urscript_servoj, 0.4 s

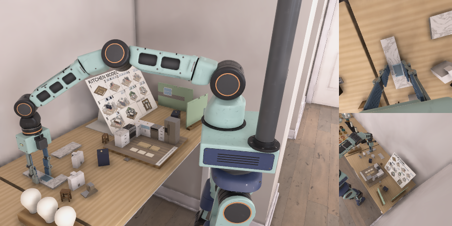R joints 3 76 25 51 -29 57 -139, 688 87 24, 1 1 -100, -37 -93 -1, 42. Torso joints 454. Base. Camera 92 839 662, 13 -90 -41, -99 -15 1
servoj([0.0547, 1.3261, 0.4354, 0.8936, -0.4976, 0.9985, -2.4261])
rq_move(178)
set_torso([0.454])
set_base([0.000, 0.000, 0.0000])

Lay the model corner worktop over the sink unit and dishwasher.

servoj([0.0642, 1.2878, 0.4362, 0.9312, -0.4923, 1.0000, -2.4101])
rq_move(196)
